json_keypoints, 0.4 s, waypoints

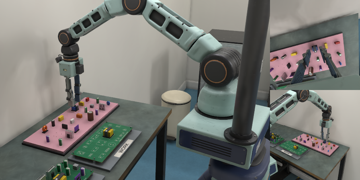R 662 5 54, 1 -1 -100, 14 -99 1, 40. Base. Camera -236 931 630, 49 -78 -39, -85 -53 0
{"arm": {"points": [661.6, 5.1, 173.5, 658.0, 33.9, 53.3, 666.6, -24.9, 53.7]}, "base": [0.0, 0.0, 0.000]}

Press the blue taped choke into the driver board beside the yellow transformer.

{"arm": {"points": [661.9, 5.4, 158.3, 658.6, 34.2, 38.1, 667.2, -24.7, 38.5]}}
